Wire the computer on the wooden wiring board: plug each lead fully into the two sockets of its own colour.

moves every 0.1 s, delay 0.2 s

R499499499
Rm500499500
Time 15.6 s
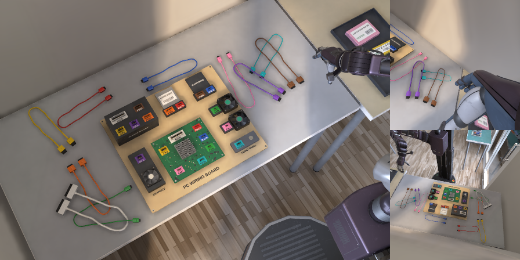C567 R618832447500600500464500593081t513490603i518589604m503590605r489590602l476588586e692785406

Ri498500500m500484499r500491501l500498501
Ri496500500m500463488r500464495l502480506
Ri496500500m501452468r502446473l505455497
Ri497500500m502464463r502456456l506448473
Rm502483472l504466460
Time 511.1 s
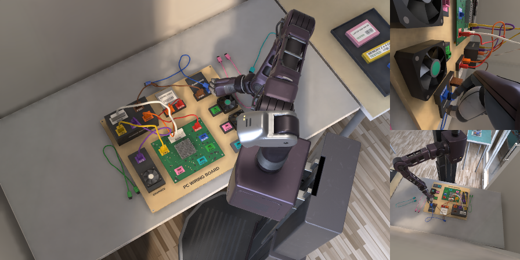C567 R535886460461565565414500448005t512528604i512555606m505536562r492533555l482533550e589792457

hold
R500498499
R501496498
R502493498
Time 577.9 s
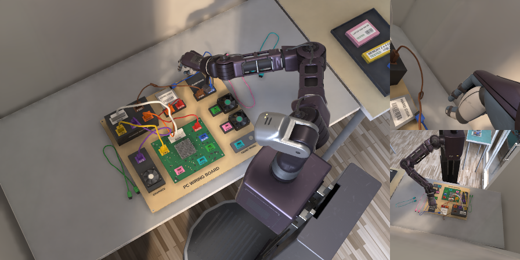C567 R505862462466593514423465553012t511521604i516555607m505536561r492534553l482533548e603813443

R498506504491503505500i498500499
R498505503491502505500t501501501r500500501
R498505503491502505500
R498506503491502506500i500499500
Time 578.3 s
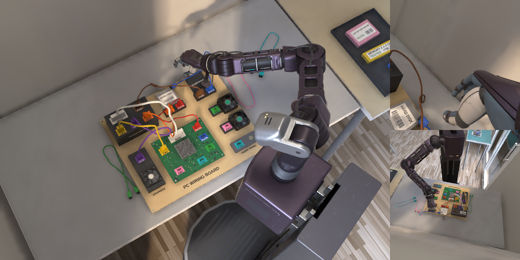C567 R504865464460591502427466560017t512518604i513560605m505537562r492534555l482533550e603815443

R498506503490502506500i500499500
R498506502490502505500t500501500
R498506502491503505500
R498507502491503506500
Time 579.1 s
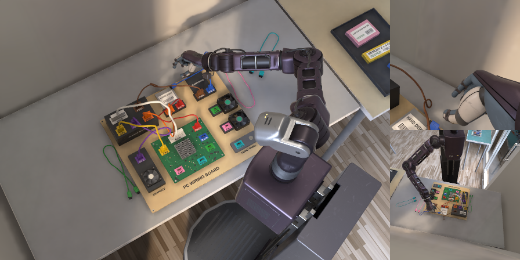C567 R502870466446582482436473572016t512520605i513559605m505537562r492534555l482533550e602818441

R497516501492502505500
R496524501493502505500
R495527500495502503500
R496522499
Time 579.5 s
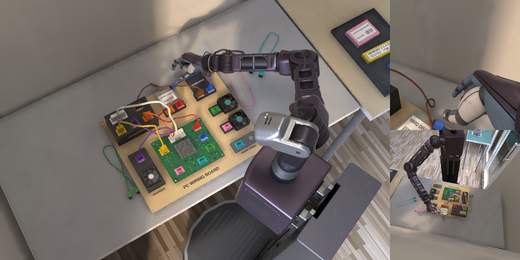C567 R500877466439574473440479577016t512520605i513559605m505537562r492534555l482533550e598822440

R498513498
hold
hold
R499504495505496497500
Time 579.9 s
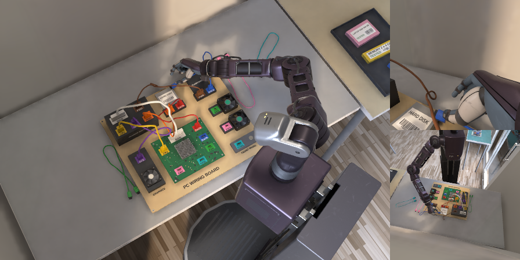C567 R499884466438573472441480578016t512520605i513559605m505537562r492534555l482533550e595825439

R498509492510493494500
R498511491508494495500
R500511492
R500510494
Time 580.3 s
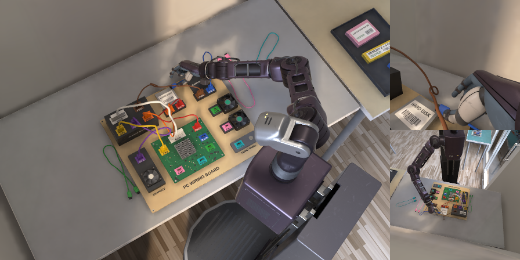C567 R499886465443578475436476573016t512520605i513559605m505537562r492534555l482533550e594826439

R499507496
R499504498
hold
hold
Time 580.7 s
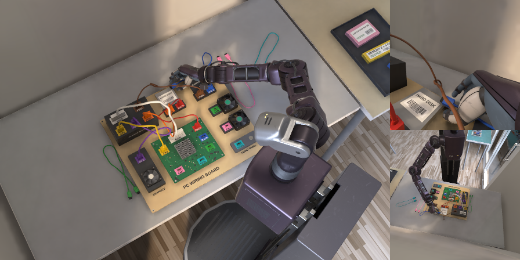C567 R499890463444579475435476572016t512520605i513559605m505537562r492534555l482533550e593828437

hold
hold
hold
hold
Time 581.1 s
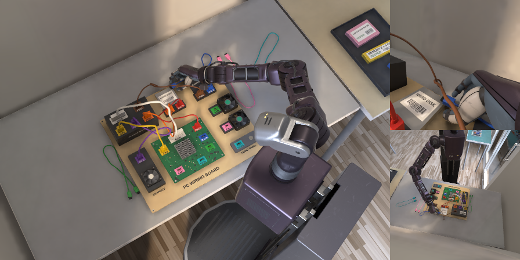C567 R499890463444579475435477572016t512520605i513559605m505537562r492534555l482533550e592828437

hold
hold
R500499499
hold
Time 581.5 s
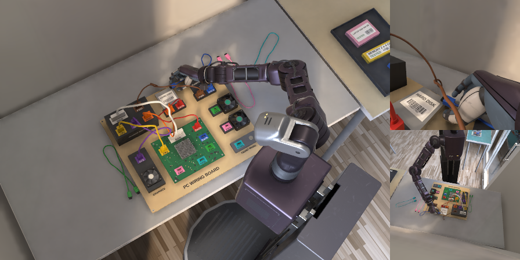C567 R499890463444579475435476572016t512520605i513559605m505537562r492534555l482533550e592828437

hold
hold
hold
Rt500505500i499495500
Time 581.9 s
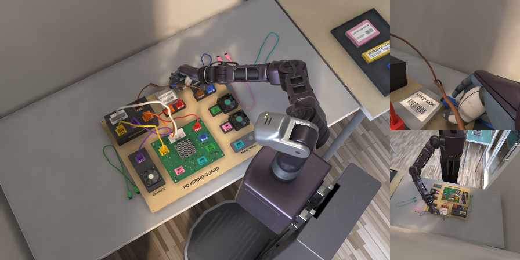C567 R499890463444579475435476572016t512520605i513559605m505537562r492534555l482533550e593828437

hold
R500499499t500505500i500495500
Rt500505500i501494500
Rt500505500i501494500
Rt500505500i500494500
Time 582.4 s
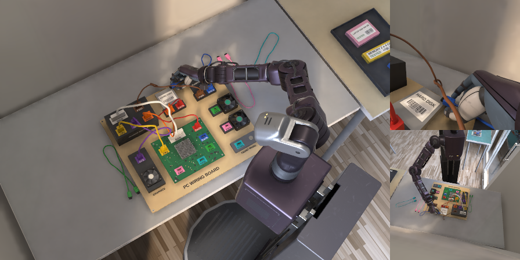C567 R499890463444579475435476572008t512525605i513554606m505537562r492534555l482533550e593828437

Rt501506498i501494498
Rt502514495i503486494m500500498r500500498l500500498
Rt503522491i504479490m500500497
Rt503523491r500500497
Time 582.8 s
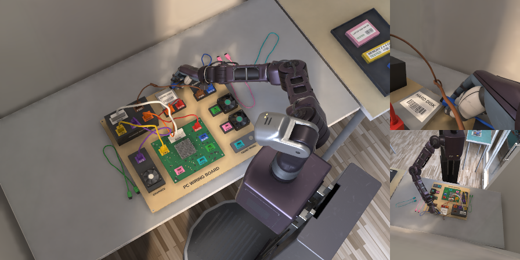C567 R499890463444579475435476572005t512527605i513551605m505537562r492534555l482533550e593828437

Ri503479491m500500497l501500498
Rm500500497r500500498
Ri503480491r500500498l501500498
Rm500500497r500500498l500500498
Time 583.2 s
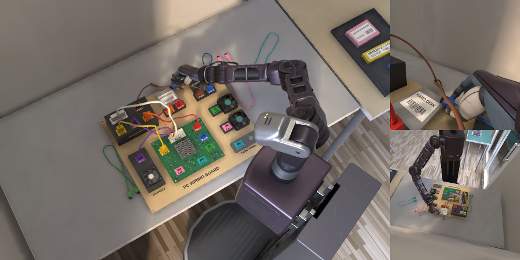C567 R499890463444579475435476572003t512527604i513550605m506537558r492534552l482533547e593828437

hold
Rt504522491m500500498r500500498l500500498
R500498500m500500498r500500498
R501496502
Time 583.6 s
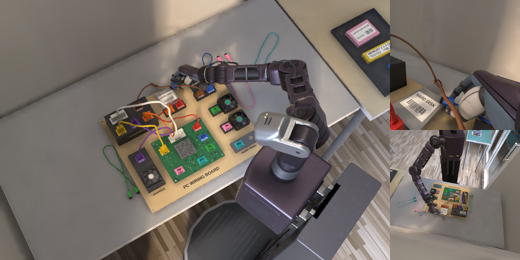C567 R499890463444579475435476572003t511528604i515550605m506537555r492534550l482533545e593828437

R501494505
R500491510t506522491m500501499r500501499l500501499
R498488513
R498483514
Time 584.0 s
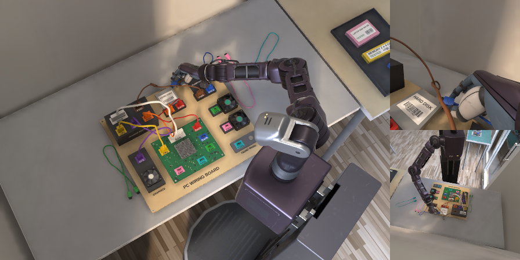C567 R499889465444579475435476572003t511528604i515550605m506537554r492534549l482533544e593827438

R499481511
R500487506r499501499l500501500
hold
hold
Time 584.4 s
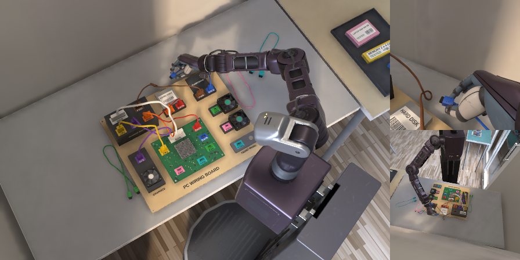C567 R499882470444579475435476572004t513528604i515550605m506538553r492535548l482534543e591820442

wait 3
Rt506522491r500501499
R500500498
hold
hold
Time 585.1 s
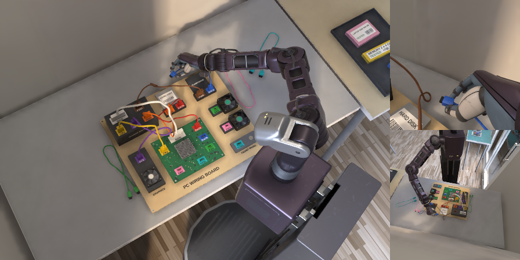C567 R499882470444579475435476572004t513528604i515550605m506538553r491536547l482535543e591819443

hold
R501486499501499500500
R503473499503498499500
R506466496509496498500
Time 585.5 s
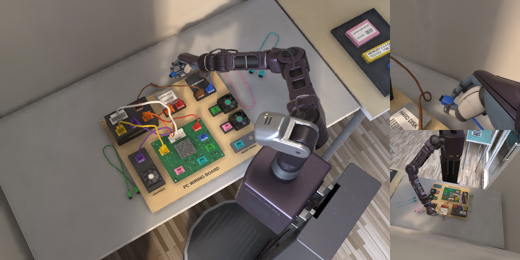C567 R499882470444579475435476572004t515527605i515550605m506538553r491536547l482535543e591819442

R508467491515493497500
R510473486519490496500
R511481483519489495500
R512486481519490495500
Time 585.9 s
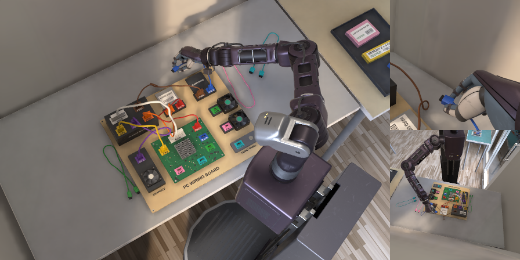C567 R502868468449585486427467560004t515527605i515550605m506538553r491536547l482535543e600811444

R512489480519490496500
R512492479519490496500e517494497
R512493478519490496500
R511494477519489496500
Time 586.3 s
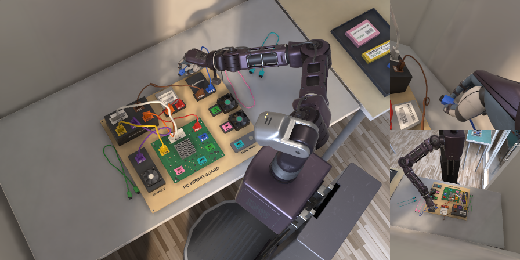C567 R507863462455589501419459541004t515527605i515550605m506538553r491536547l482535543e606810444

R512495477519489495500
R511497478518490495500
R511498477519490496500
R511499476519490496500
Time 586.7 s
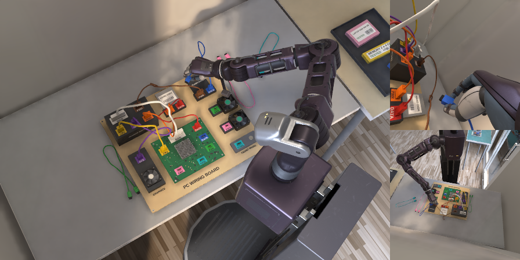C567 R512861452460589522411456513004t515527605i515550605m506538553r491536547l482535543e613807442

R511500476519490495500
R510501476519490495500
R509501476519490496500
R509503476519490496500
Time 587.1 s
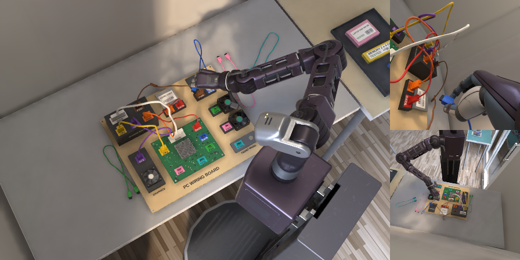C567 R517861444461584538408461491004t515527605i515550605m506538553r491536547l482535543e616807441

R509504475519490495500
R509505475518490495500
R508506475519490495500
R508509474519490495500
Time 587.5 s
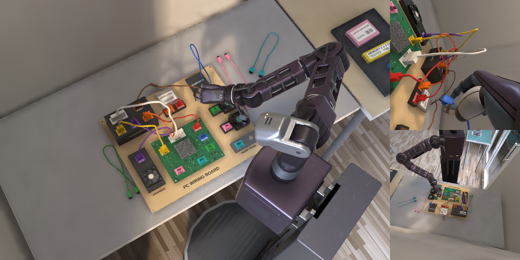C567 R521862434458572556410474466004t515527605i515550605m506538553r491536547l482535543e618808440

R507512473519490496500
R506518471519490496500
R505523470518490496500e490522495
R503529471513493496500
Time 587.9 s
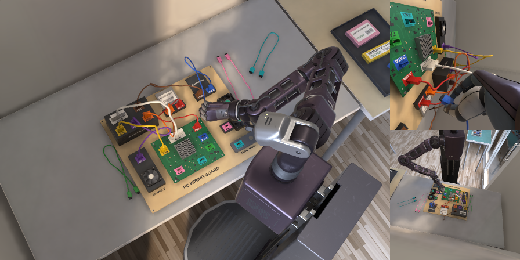C567 R524866423453557568415491448004t515527605i515550605m506538553r491536547l482535543e616815438

R500533474508496498500
R499531479
R498523485
R498512492500500499500
